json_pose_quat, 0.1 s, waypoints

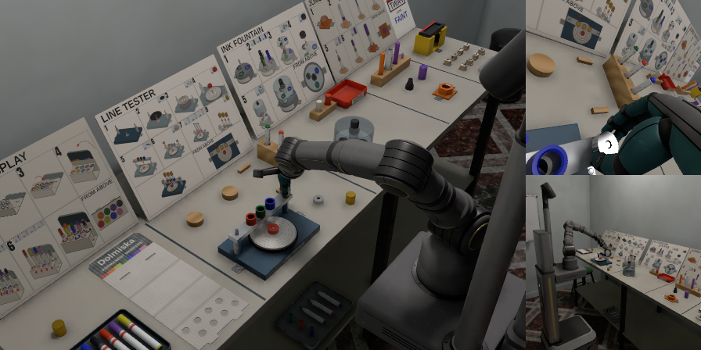R 490 34 935, 0 1 -100, 61 -79 0, 20, tips 14 22 104, 20 55 105, 5 55 105. Base. Camera -228 975 1920, 50 -60 -62, -77 -64 -1
{"arm": {"position": [0.490, 0.034, 0.935], "rotation": [0.002, -0.947, -0.321, -0.003], "gripper": 0.020, "thumb": [0.014, 0.022, 0.104], "index": [0.020, 0.055, 0.105], "middle": [0.005, 0.055, 0.105]}, "base": [0.000, 0.000, 0.000]}

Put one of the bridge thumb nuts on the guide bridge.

{"arm": {"position": [0.489, 0.033, 0.935], "rotation": [0.001, -0.953, -0.304, 0.000], "gripper": 0.006, "thumb": [0.015, 0.036, 0.100], "index": [0.019, 0.046, 0.103], "middle": [0.005, 0.049, 0.103]}, "base": [0.000, 0.001, 0.000]}
